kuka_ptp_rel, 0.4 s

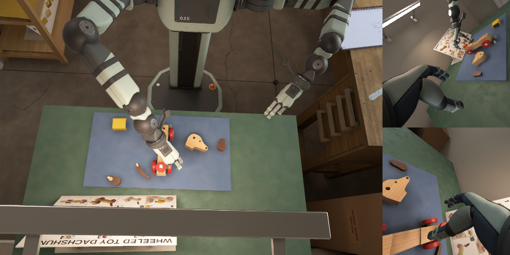R joints 111 24 50 88 25 -6 -63, 585 -71 119, 0 -1 -100, 72 70 -1, 72, tips 12 -3 105, 20 82 105, 5 82 105, -8 34 56. L joints 110 100 72 129 37 -8 -96, 420 284 187, 26 -23 -94, -72 60 -35, 62, tips 13 -2 105, 20 -77 105, 5 -76 105, -8 -34 55. Torso joints 791. Base. Camera 795 -55 1065, -32 6 -95, -1 100 6

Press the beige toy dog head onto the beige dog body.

R: PTP_REL {A1 -1.63, A2 -10.97, A3 5.29, A4 11.41, A5 15.53, A6 22.81, A7 34.16}
R: GRIP(71.9)
L: PTP_REL {A1 -0.02, A2 -0.02, A3 -0.05, A4 0.03, A5 -0.05, A6 0.06, A7 -0.01}
L: GRIP(62.2)
